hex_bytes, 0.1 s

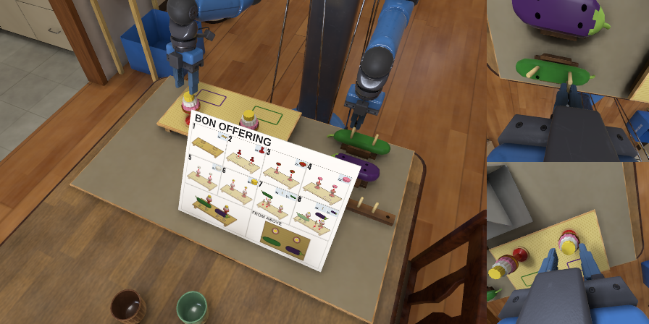R -189 674 790, -10 98 -15, -82 0 58, 43. L 315 772 716, 0 100 1, -90 0 43, 7. Base. Camera 1595, -3 80 60, 100 3 0

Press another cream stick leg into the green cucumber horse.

80080080080080080089B7FB800833800800800FFF800800800
